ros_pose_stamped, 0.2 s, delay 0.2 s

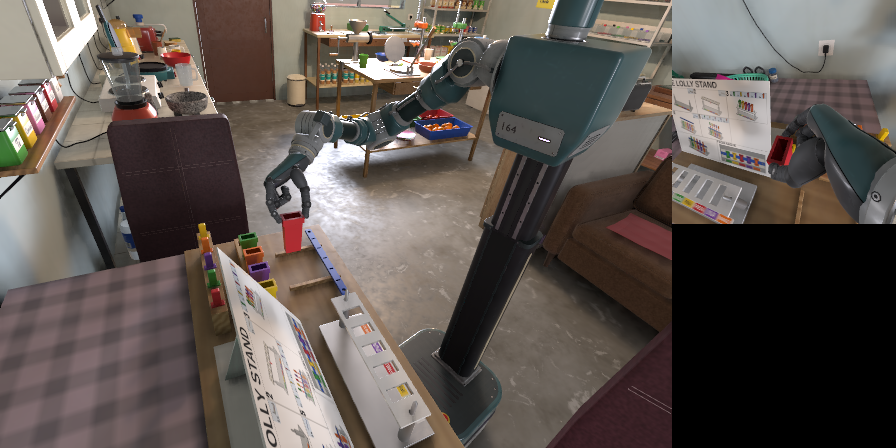R 534 -211 258, 18 68 -71, 97 -25 0, 26, tips 15 18 124, 15 74 125, 6 45 62, -10 43 56, -22 42 51. Camera 851 315 673, -52 -62 -58, -79 61 6
pose: {position: {x: 0.5335, y: -0.2107, z: 0.2578}, orientation: {x: -0.732, y: -0.565, z: -0.301, w: 0.233}}
gripper: {position: 0.0262}
thumb: {thumb_x: 0.0152, thumb_y: 0.0182, thumb_z: 0.1242}
index: {index_x: 0.0145, index_y: 0.0739, index_z: 0.1249}
middle: {middle_x: 0.0061, middle_y: 0.0449, middle_z: 0.0623}
ring: {ring_x: -0.0100, ring_y: 0.0431, ring_z: 0.0557}
little: {little_x: -0.0220, little_y: 0.0420, little_z: 0.0505}

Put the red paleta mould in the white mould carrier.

pose: {position: {x: 0.5280, y: -0.1108, z: 0.2678}, orientation: {x: -0.729, y: -0.569, z: -0.303, w: 0.232}}
gripper: {position: 0.0112}
thumb: {thumb_x: 0.0161, thumb_y: 0.0327, thumb_z: 0.1214}
index: {index_x: 0.0170, index_y: 0.0607, index_z: 0.1226}
middle: {middle_x: 0.0061, middle_y: 0.0450, middle_z: 0.0622}
ring: {ring_x: -0.0101, ring_y: 0.0433, ring_z: 0.0556}
little: {little_x: -0.0213, little_y: 0.0412, little_z: 0.0512}
